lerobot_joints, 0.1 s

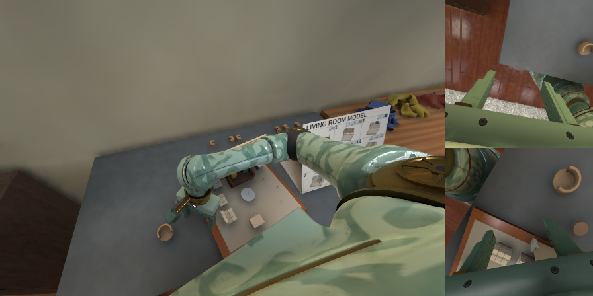R joints 54 31 -80 122 98 -107 -5, 282 -56 137, -13 17 -98, 82 58 -1, 75. L joints 51 70 -34 130 145 -143 98, 336 330 320, 0 1 -100, -21 -98 -1, 70. Torso joints 416. Base. Head -30 49. Camera 109 -39 650, 57 -33 -75, -50 -86 0
{"right_j1.pos": 54.2, "right_j2.pos": 30.8, "right_j3.pos": -80.2, "right_j4.pos": 122.1, "right_j5.pos": 97.6, "right_j6.pos": -106.8, "right_j7.pos": -5.0, "right_grip.pos": 68, "left_j1.pos": 51.2, "left_j2.pos": 69.6, "left_j3.pos": -34.2, "left_j4.pos": 130.2, "left_j5.pos": 144.8, "left_j6.pos": -143.0, "left_j7.pos": 97.7, "left_grip.pos": 64, "t1.pos": 415.8, "forward.pos": 0.0, "left.pos": 0.0, "turn_left.pos": 0.0, "pan.pos": -30.2, "tilt.pos": 48.7}

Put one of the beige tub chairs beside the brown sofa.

{"right_j1.pos": 53.0, "right_j2.pos": 22.1, "right_j3.pos": -79.5, "right_j4.pos": 113.5, "right_j5.pos": 91.8, "right_j6.pos": -105.2, "right_j7.pos": 8.0, "right_grip.pos": 68, "left_j1.pos": 50.8, "left_j2.pos": 69.6, "left_j3.pos": -34.0, "left_j4.pos": 130.3, "left_j5.pos": 144.6, "left_j6.pos": -142.8, "left_j7.pos": 97.5, "left_grip.pos": 64, "t1.pos": 416.7, "forward.pos": 0.0, "left.pos": -0.1, "turn_left.pos": 0.0, "pan.pos": -30.2, "tilt.pos": 48.7}
